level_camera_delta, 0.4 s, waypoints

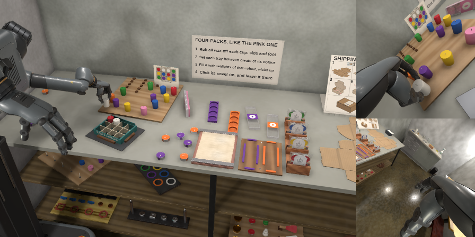R -324 506 635, 0 100 0, 98 0 -19, 96, tips 17 -13 122, 29 106 123, 6 107 125, -18 107 121. L -427 1003 1600, 0 100 1, -50 1 -87, 16, tips 16 -23 124, 25 -67 125, 6 -44 67, -13 -40 59. Base. Camera 1883, -2 58 81, 100 3 0

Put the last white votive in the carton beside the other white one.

R500500500 L518467432499531501485t502489498i499511497m500500496r500499498 B500500500
